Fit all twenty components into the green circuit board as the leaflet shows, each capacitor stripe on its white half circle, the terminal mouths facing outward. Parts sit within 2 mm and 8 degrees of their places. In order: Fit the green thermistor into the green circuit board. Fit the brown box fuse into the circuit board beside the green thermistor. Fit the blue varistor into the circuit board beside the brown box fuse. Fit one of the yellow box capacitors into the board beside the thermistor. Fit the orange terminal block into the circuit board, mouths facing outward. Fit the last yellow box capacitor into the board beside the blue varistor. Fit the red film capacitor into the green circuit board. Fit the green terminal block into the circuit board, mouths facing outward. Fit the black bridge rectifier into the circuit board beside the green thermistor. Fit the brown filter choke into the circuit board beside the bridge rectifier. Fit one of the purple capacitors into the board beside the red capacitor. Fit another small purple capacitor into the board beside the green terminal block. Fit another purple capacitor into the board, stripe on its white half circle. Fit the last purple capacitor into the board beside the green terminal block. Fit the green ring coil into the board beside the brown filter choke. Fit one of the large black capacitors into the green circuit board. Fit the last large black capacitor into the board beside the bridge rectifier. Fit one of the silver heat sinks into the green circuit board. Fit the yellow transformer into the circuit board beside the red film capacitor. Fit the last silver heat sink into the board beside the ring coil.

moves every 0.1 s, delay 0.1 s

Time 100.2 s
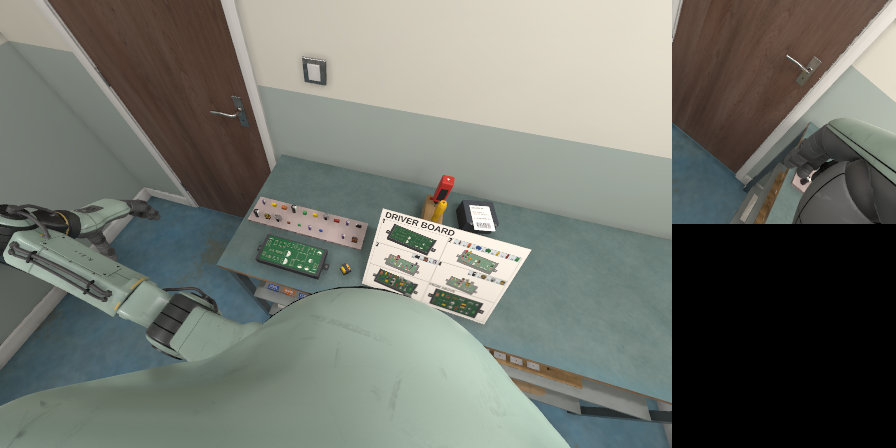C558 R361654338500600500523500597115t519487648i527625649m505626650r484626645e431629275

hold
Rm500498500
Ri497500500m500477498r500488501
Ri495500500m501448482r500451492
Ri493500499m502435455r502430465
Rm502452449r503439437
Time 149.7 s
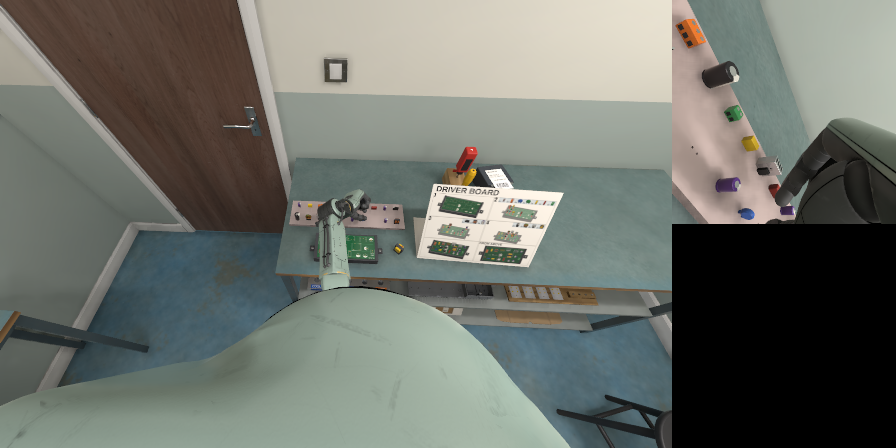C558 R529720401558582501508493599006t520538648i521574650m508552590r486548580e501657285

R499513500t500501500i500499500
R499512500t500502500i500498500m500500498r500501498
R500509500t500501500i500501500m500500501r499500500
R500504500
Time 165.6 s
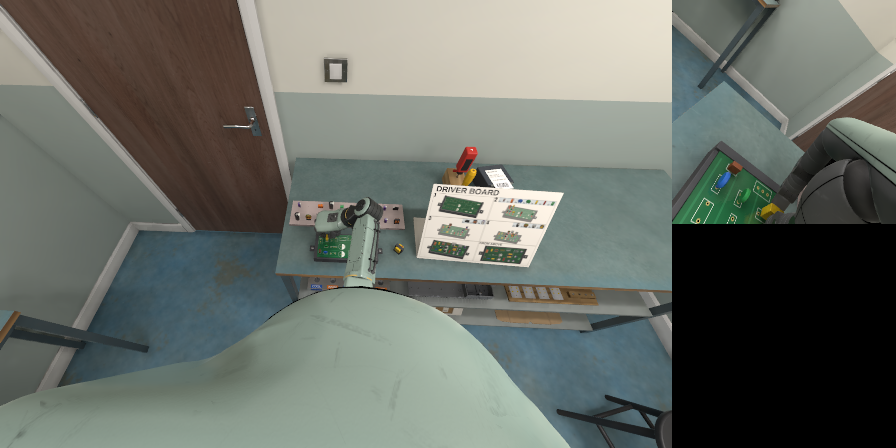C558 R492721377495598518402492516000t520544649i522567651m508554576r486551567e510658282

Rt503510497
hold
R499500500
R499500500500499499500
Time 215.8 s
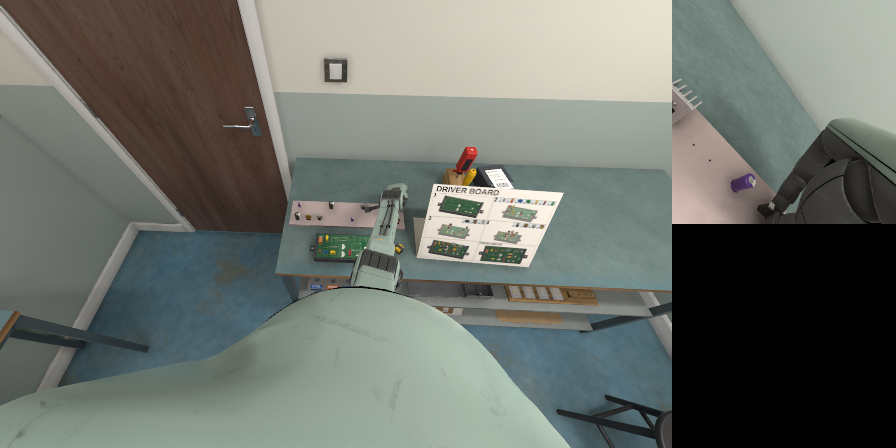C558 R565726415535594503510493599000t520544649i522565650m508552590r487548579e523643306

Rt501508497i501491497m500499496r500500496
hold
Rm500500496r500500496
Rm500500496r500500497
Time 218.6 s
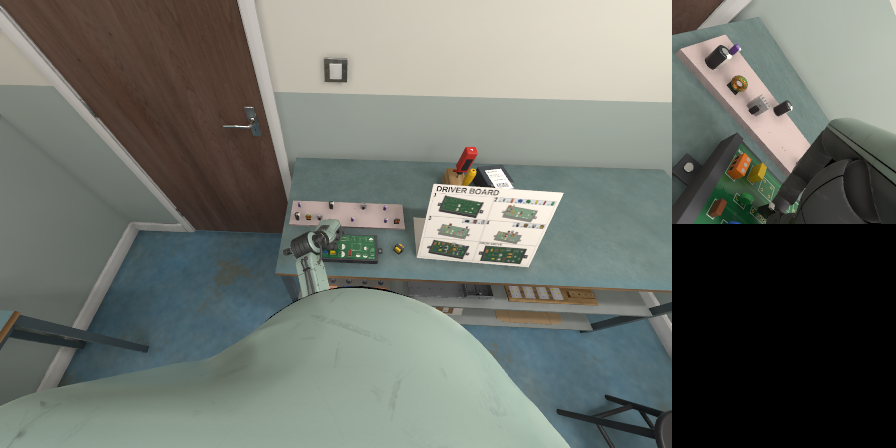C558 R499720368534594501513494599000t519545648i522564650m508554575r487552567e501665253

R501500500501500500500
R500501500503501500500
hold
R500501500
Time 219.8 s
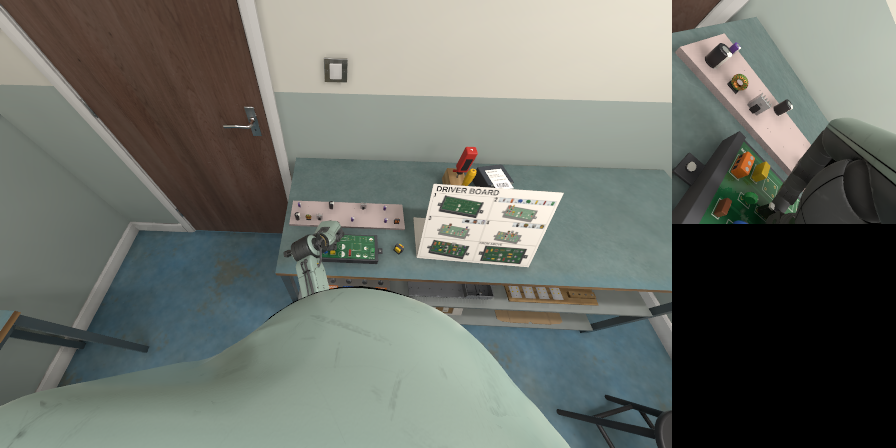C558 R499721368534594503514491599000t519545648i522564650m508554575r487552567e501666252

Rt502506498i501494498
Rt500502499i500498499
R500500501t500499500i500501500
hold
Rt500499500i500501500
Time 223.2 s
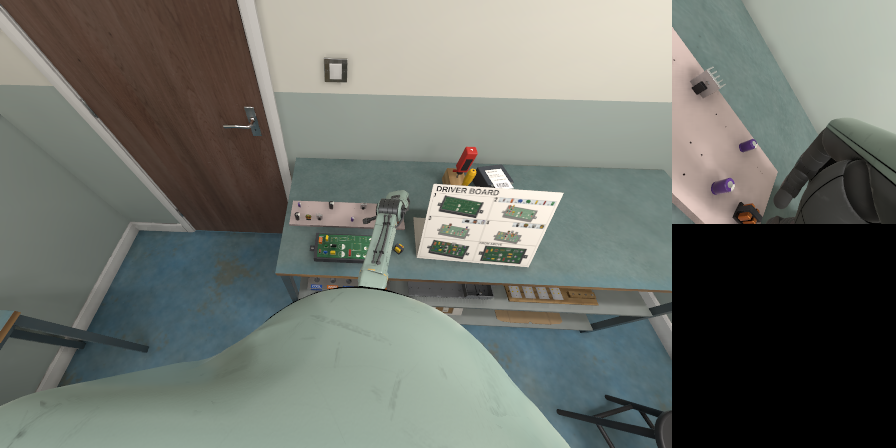C558 R564719399542591502508495600002t519541648i521572650m508552590r487548579e517656286

hold
R500502500t500496500i499504500
R499504500t500493500i499506500
R499504500i499506500
R500504500
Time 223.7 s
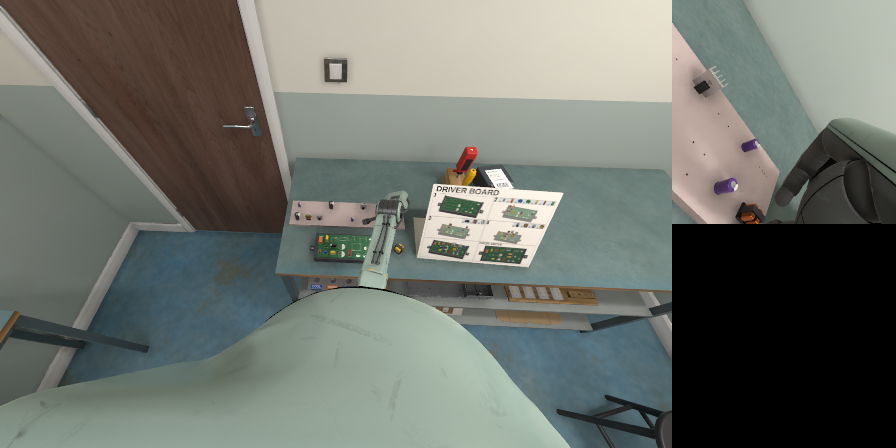C558 R564720399542591502508494600009t519536648i521576650m508552590r487548579e517656286

R500504500
R500505500
R500508500
R500512500
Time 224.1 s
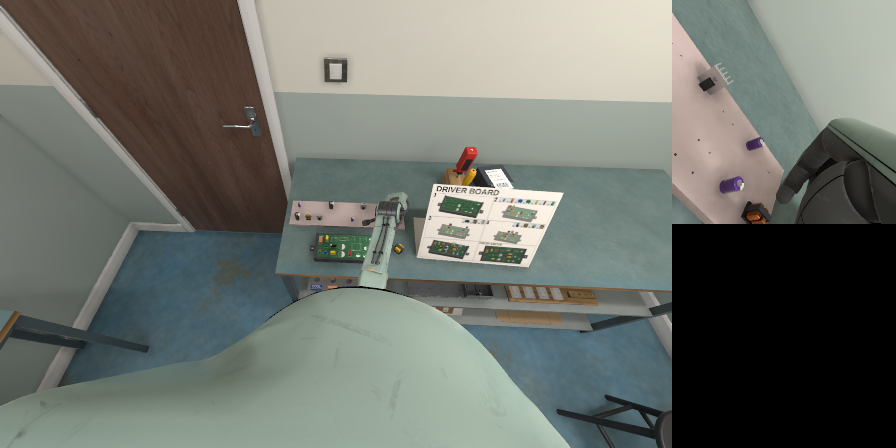C558 R564722399542591502508494600012t519534648i520578650m508552590r487548579e517655287

R500511499
R500508500
hold
R500501500
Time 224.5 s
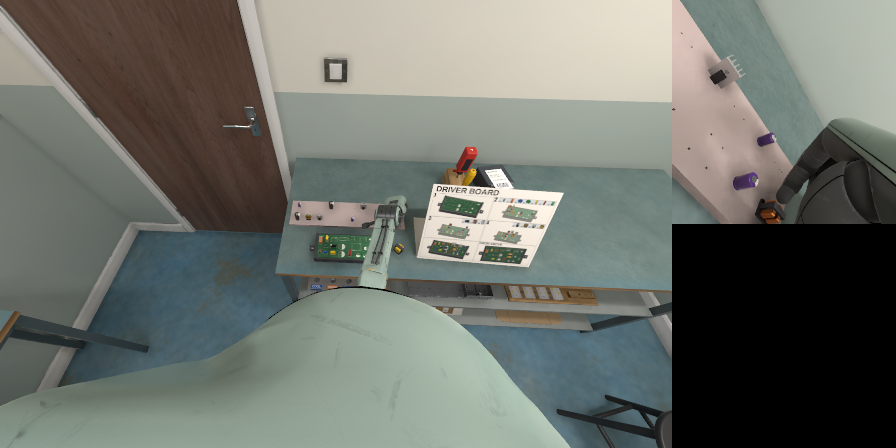C558 R564726399542591502508494600012t519534648i520578650m508552590r487548579e517655287

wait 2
Rt500503500i500497500
Rt500504500i500495500
hold
Rt500503500i500495500
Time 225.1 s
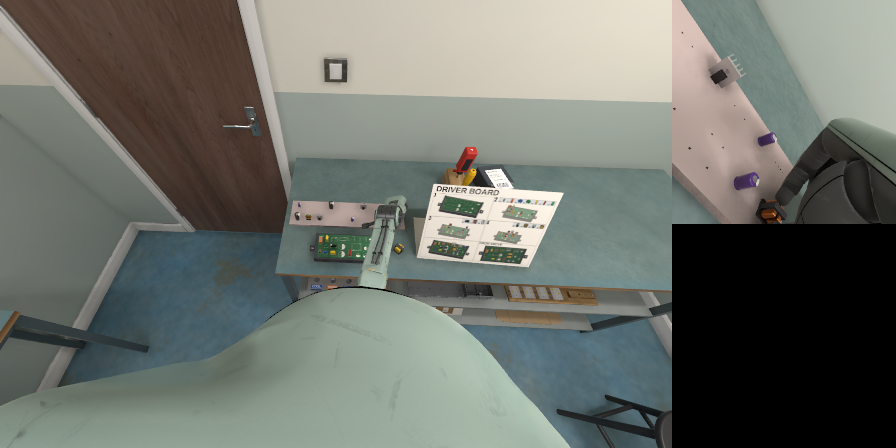C558 R564726399542591502508494600007t519537648i521575650m508552590r487548579e517655288

Rt500503500i500495500
Ri500495500
Rt500499500i500498499
Rt501503499i501495498m500500499r500500499
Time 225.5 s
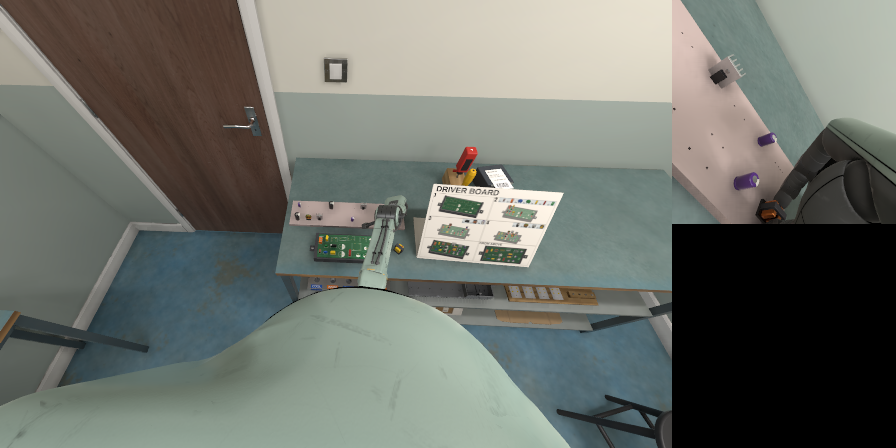C558 R564726399542591502508494600004t519539649i521571651m508552590r487548579e517655288

Rt501508498i501492497m500499496r500500496
Rt501509498
Rm500500496r500500496
Ri501492498m500500496r500500497
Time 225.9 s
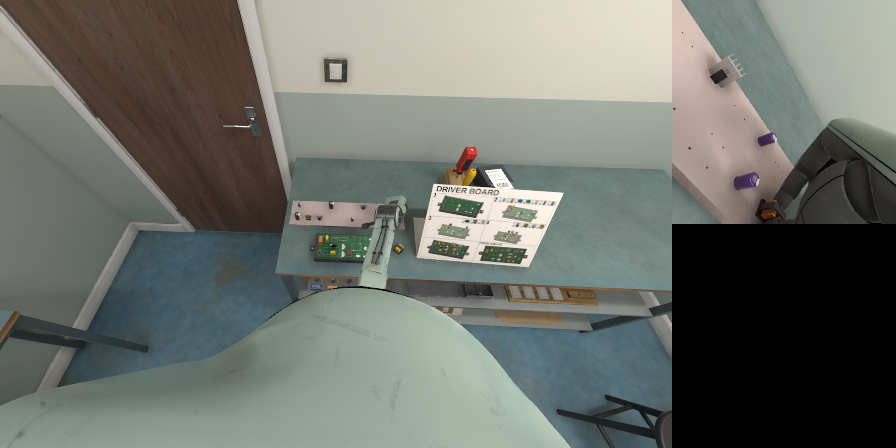C558 R564726399542591502508494600002t519539648i521570650m508552586r487548576e517655288

Rm500500496r500500497
Rm500500496r500501497
Rm500500496r500501497
R499497500
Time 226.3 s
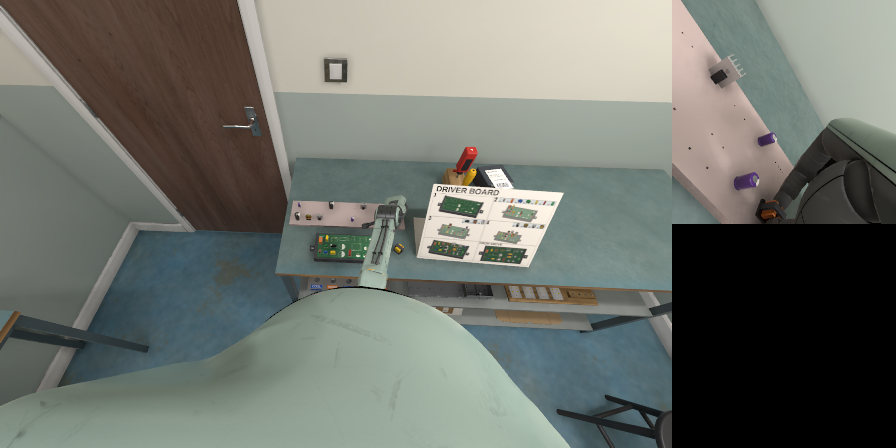C558 R564726399542591502508494600003t519539648i521570650m508552581r487549572e517655288

R499491500m500500496r500501497
R493484497
R480480493
R465483488t501508498m500502498r500501498
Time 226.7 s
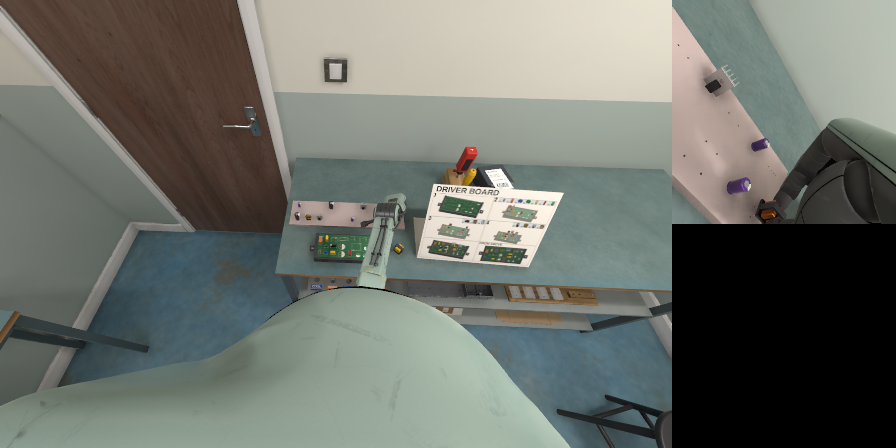C558 R562721398542591502508494600003t519539648i521570650m508552577r487550569e516656286

R453489483499501500500
R445494480
R442498480499501500500
R441500479
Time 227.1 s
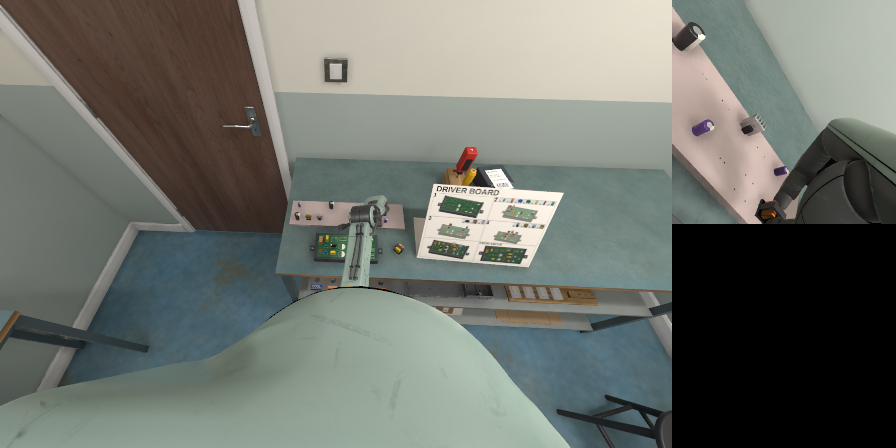C558 R543717392542591501509494599004t519539648i521570650m509554576r487551567e508661275

R441501479
R443501480499501501500
R445501481
R452501484
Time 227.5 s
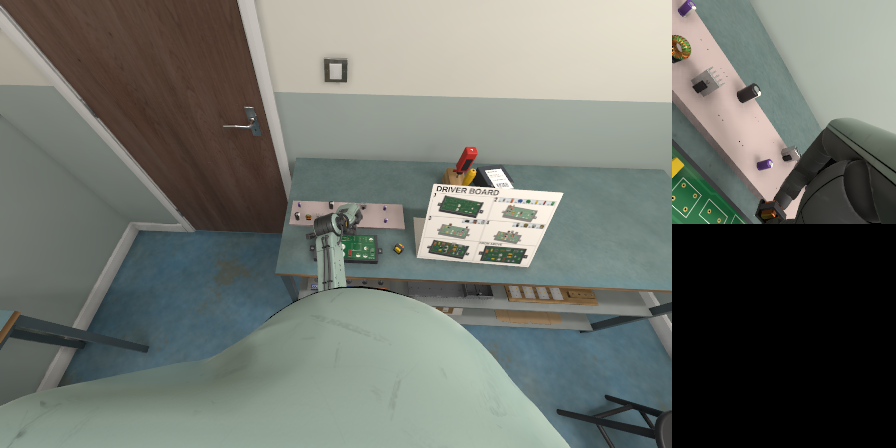C558 R515717382542591501510495599004t519539648i521570650m509554576r487551567e502663266

R462503487
R474505491
R487508495
R495507498
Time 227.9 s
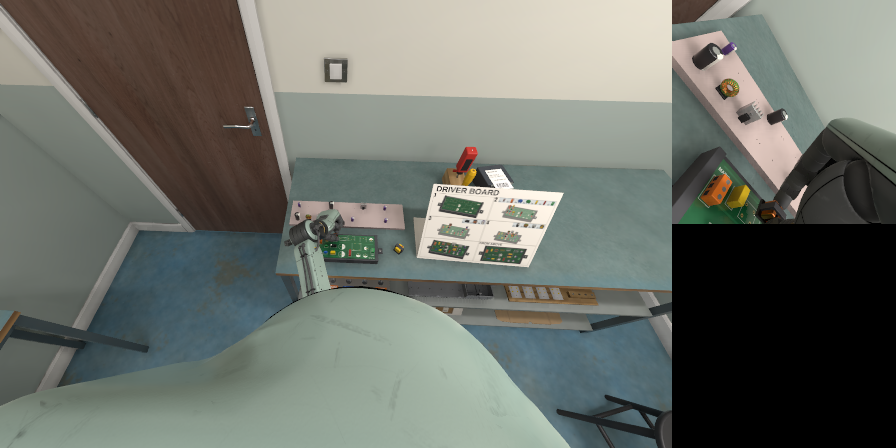C558 R501718377542591500510495599004t519539648i521570650m509554576r487551567e499664262

hold
hold
hold
R500501500
R500502501
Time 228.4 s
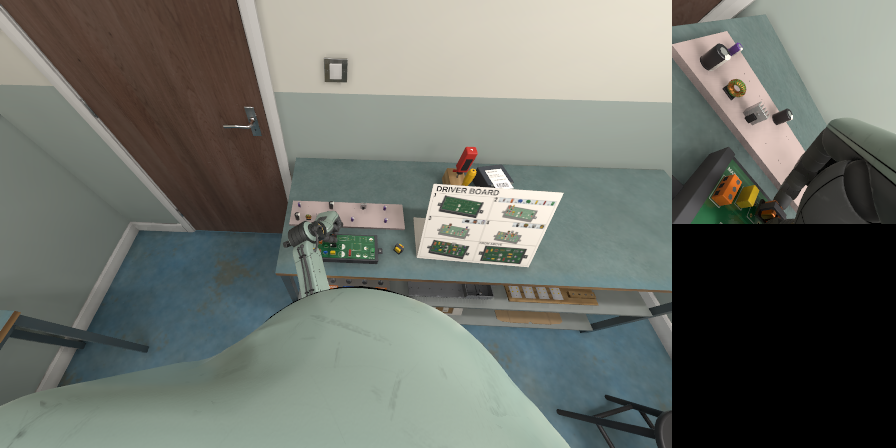C558 R499720376542591500510496599004t519539648i521570650m509554576r487551567e499664262

hold
R500501500
hold
R500501500
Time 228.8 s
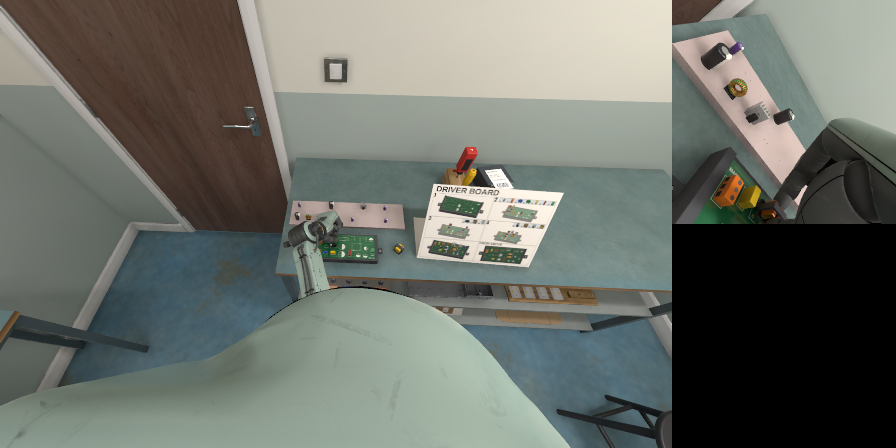C558 R499720376542591500510496599004t519539648i521570650m509554576r487551567e499664263

R500502500
R500503500
hold
hold
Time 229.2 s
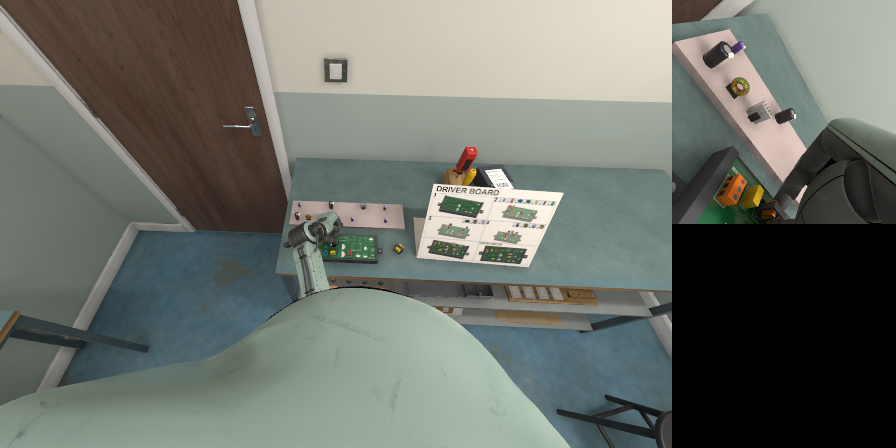C558 R499721376542591500510496599004t519539648i521570650m509554576r487551567e498664263

hold
R500501500
hold
R500501500
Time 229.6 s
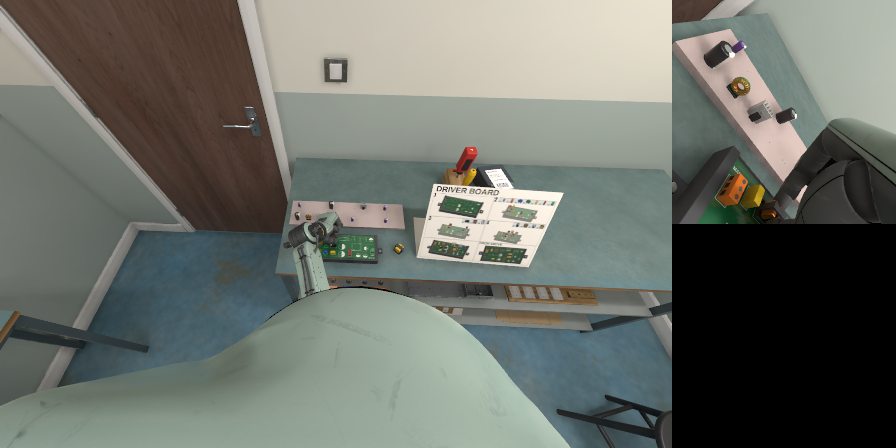C558 R499722376542591500510496599004t519539648i521570650m509554576r487551567e498664263

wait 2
Rt501506498i501494498r500501500
Rt500502499i500498499r500501500
Rt500499500i500501500r500499500
Rr500499500
